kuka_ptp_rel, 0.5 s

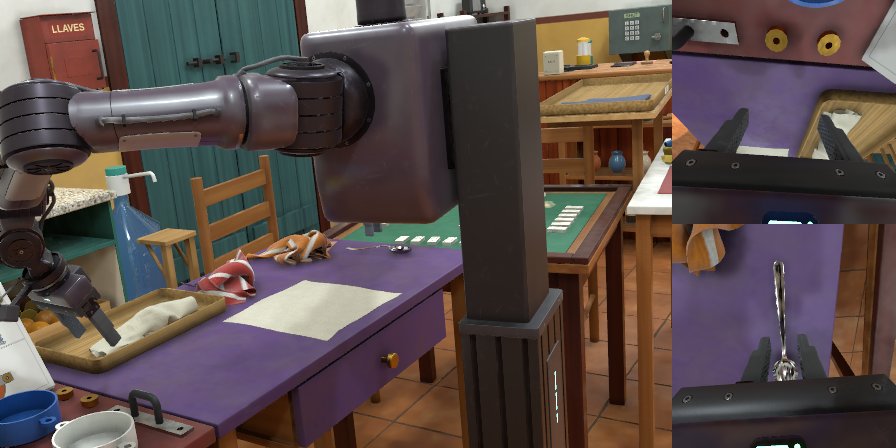R joints 102 79 -128 69 -66 12 -92, 395 -611 856, 0 1 -100, -11 -99 -1, 30. L joints 98 50 -119 87 -52 30 34, 518 205 906, -6 -46 -89, 99 -15 1, 80. Torso joints 749. Base. Camera -419 1076 1341, 46 -85 -24, -89 -45 -11

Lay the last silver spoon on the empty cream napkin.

R: PTP_REL {A1 -7.24, A2 -0.95, A3 1.04, A4 0.45, A5 6.87, A6 -0.08, A7 3.58}
